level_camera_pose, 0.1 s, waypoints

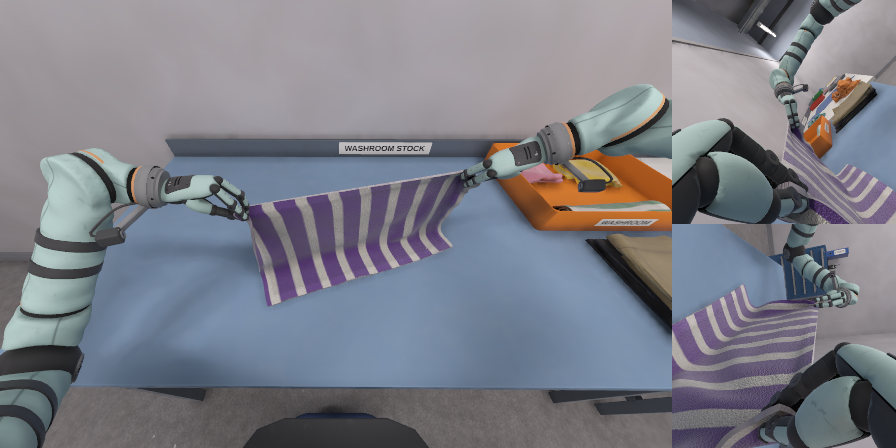R 267 276 364, -28 82 49, -94 -14 -30, 0, tips 12 32 105, 18 43 106, 4 41 106. L -165 279 275, 57 81 10, -80 58 -13, 0, tips 13 -35 105, 18 -42 105, 3 -40 106. Base. Head 0 36. Camera 1291, 0 74 67, 100 0 0
R567569341472582549406486470000t500500500i500500500m500500500 L459570319557581510420558487000t500500500i500500500m500500500 B500500500 E500500

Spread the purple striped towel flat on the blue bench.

R567571343472584546406487468001t507541473i497474484m502484489 L458572321561579508422562489000t505462475i496527483m501513491 B500499500 E500499
